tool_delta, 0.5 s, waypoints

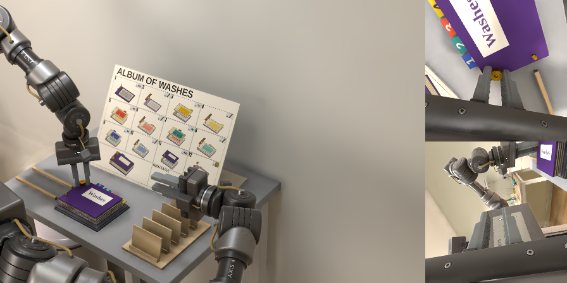R -141 924 1256, -86 0 50, 0 100 0, 20. L -371 1087 1489, 0 100 0, -98 0 -21, 16. Camera 1136, -1 54 84, 100 2 0

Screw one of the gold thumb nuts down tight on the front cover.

R500500500 L500500500500500499484
